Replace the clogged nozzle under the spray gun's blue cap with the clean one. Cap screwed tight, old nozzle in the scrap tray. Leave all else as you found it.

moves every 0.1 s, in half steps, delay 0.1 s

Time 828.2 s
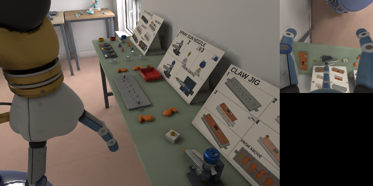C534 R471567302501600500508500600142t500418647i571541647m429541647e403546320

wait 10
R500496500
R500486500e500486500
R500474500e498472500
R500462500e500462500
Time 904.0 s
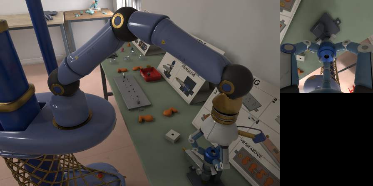C534 R553616342501600500412501452035t500475632i523513632m479514632e493536396

R502502498500608500500i472489481m526486481
R502502498500598500500
R500502498500580500500
R500502498500546500500
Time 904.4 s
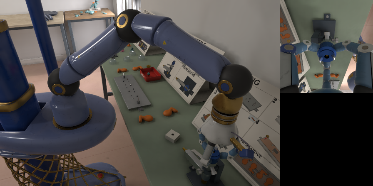C534 R553616342501600500403501526035t500475632i523513632m478514632e496538400

R500502498500516500500
hold
hold
R500500500500500500500
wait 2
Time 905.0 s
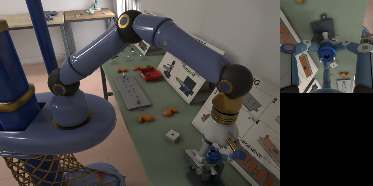C534 R553616342501600500408501539035t500475632i523513632m479514632e497539401

hold
R500502498500498500500t500514491i476489484m523488483
R500502498502496502500t500506497i488495495m511494495
R500502498502490502500t500499500i500500501m501500500
R500502500500480500500t500499500i501500500m500501500
R500502500500448500500t500498500i502500500m500501500
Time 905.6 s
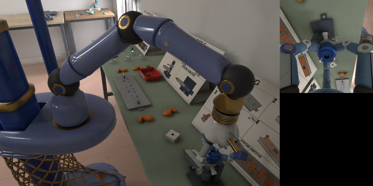C534 R553616342500600500407500535036t500475632i523514632m477514633e497539400

R500502500500414500500t500498500i502500500m499501500
R500502500500400500500t500495500i504502500m497502500
R500500500500398498500t500495501i504502501m496502500
R500498498500398498500i502501500
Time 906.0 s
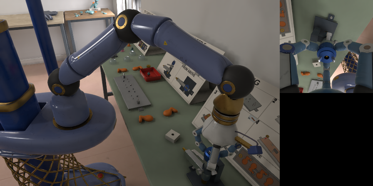C534 R553616342500600500402500480042t500471632i526515633m475515633e495538398

R500498500500396500500t500499500m498500500
R500498500500396500500
R500500500500398500500
R498498500502396500500
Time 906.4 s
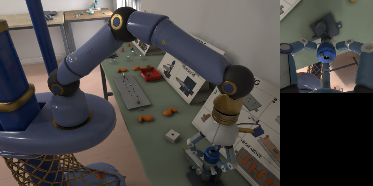C534 R553616342500600500444500417048t500468632i528516633m472516633e492535394

R500500500502398500500m501500500
R500500500500398498500
R500498500500398498500
R498498500500398500500
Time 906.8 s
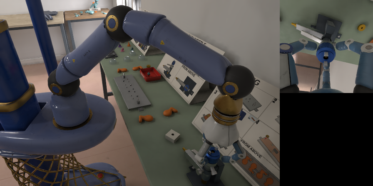C534 R553616342500600500520500402048t500468632i528516633m472516633e489534390

R500500500500398500500
R500500500502396500500
R500500500502396500500
R500500500500398500500
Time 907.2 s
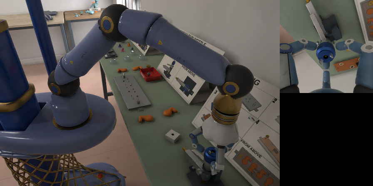C534 R553616342500600500583500445047t500468632i528516633m473516633e487533386

R500498502500398500500
R498498500500398500500
R500500500500396500500
R500500500502396500500
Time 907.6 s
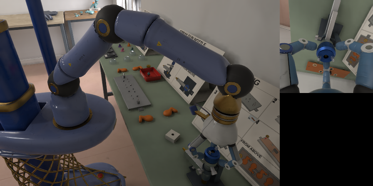C534 R553616342500600500598500519047t500468632i528516633m473516633e485532382

R500500500502398500500
R500500500500398500500
R500500500500398500500
R500498500500396500500
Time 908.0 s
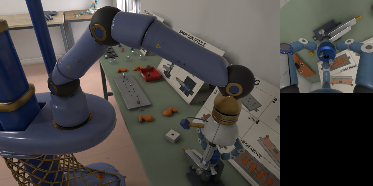C534 R553616342500600500556500583047t500468632i528516633m473516633e483533378

R498498500502398500500
R498500502502396500500
R500500500500398498500
R500500500500410498500
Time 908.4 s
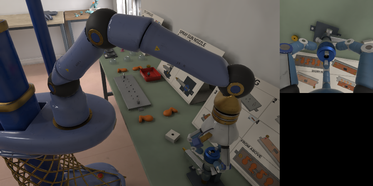C534 R553616342499600500481500598047t500468632i528516633m473516633e481533374

R500500500500426500500
R500500500500458500500
R500500500500486500500
hold
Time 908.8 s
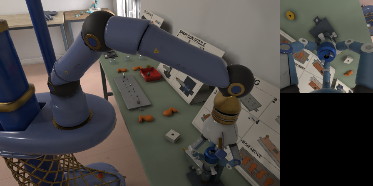C534 R553616342500600500433500575047t500468632i528516633m473516633e479534371

hold
R500498500500502500500t500502501i498498500m503498500
Rt500504501i496497500m504497500
Rt500504500i496498500m504497500
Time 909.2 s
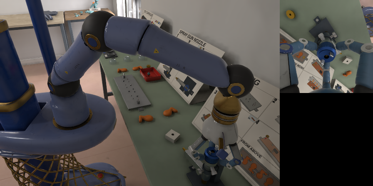C534 R553616342500600500433500574046t500469632i527516633m473516633e479534371

R500500500500502500500i495498500m505497500
R500500500500504500500t500506500i498499500m501500500
R500500500500512500500t500501499m501499499
R500500500500538500500t500508496i489494494m511494493
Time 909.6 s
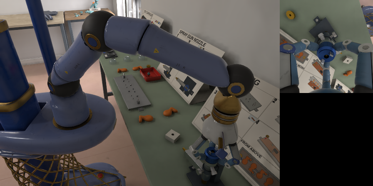C534 R553616342500600500434500575038t500473633i524513633m477513633e479534371

R500500502500564500500t500514491i480489486m520488485
R500498500500586500500t500520488i474486479m525485479
R500498500500600500500i475486481m525485481
R500498502500604500500
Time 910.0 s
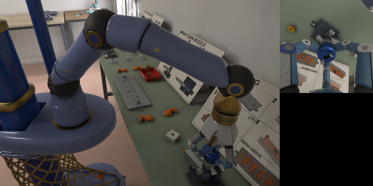C534 R553616342500600500473500596036t500474632i522513632m478513632e480533374

R500498502500606500500
R500498500500606500500
R500498500500606502500
R500498500500606502500
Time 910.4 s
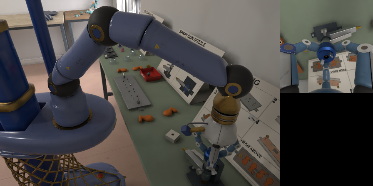C534 R553616342500600500550500587035t500474632i522513632m477512632e482532378

R500498500500606500500
R500498500500606500500
R500498500500606500500
R500498500500604500500
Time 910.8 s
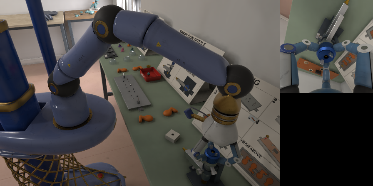C534 R553616342500600500597500524035t500474632i521513632m477512632e484532382

R500498500500604500500
R500498500500606500500
R500498500498606500500e513502525
R498498500498606500500
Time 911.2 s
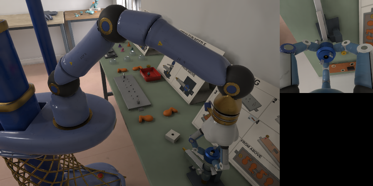C534 R553616342500600500585500447035t500474632i521513632m477512632e487533385

R498498500500604500500
R498498500500604500500
R498498500500606502500
R498498500498608502500
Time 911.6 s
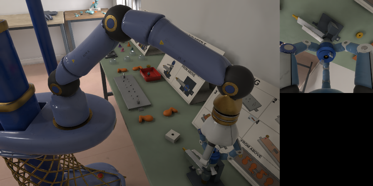C534 R553616342500600500522500402035t500474632i521513632m477512632e489534390

R498498500498608500500
R498498502498606500500i477485481m527487480
R500498500500604502500
R500498500500606502500
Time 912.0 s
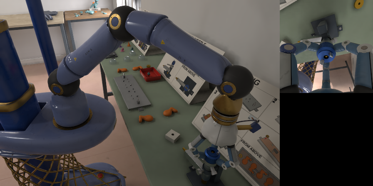C534 R553616342500600500444500417035t500474632i522513632m477512632e492535394

R500498500498606500500
R500498502498604500500
R500498502500602502500
R500498500500592502500
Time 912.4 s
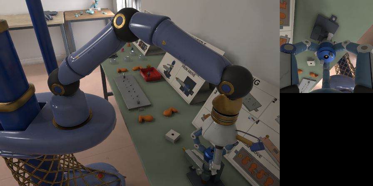C534 R553616342501600500401501483035t500474632i522513632m477513632e494537398

R500498500500576502500
R500498500500546500500
hold
hold
